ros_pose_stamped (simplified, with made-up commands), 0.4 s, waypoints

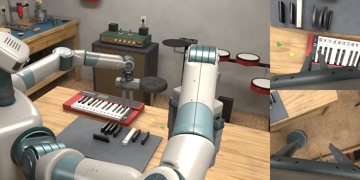R 387 -480 1272, 0 0 -100, 0 -100 0, 128. L 764 282 942, 0 0 -100, -68 73 0, 23. Base. Camera -162 -900 1776, 57 69 -44, 78 -63 2
right_pose: {position: {x: 0.3871, y: -0.4801, z: 1.2722}, orientation: {x: -1.000, y: 0.000, z: 0.001, w: 0.001}}
right_gripper: {position: 0.1280}
left_pose: {position: {x: 0.7645, y: 0.2820, z: 0.9424}, orientation: {x: -0.365, y: 0.931, z: 0.001, w: 0.000}}
left_gripper: {position: 0.0233}
base: {forward: 0.0000, left: 0.0000, turn_left: 0.000}

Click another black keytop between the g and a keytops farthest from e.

right_pose: {position: {x: 0.3870, y: -0.4803, z: 1.2721}, orientation: {x: -1.000, y: 0.000, z: 0.001, w: 0.001}}
left_pose: {position: {x: 0.7438, y: 0.2379, z: 0.9435}, orientation: {x: -0.661, y: 0.751, z: -0.001, w: -0.002}}
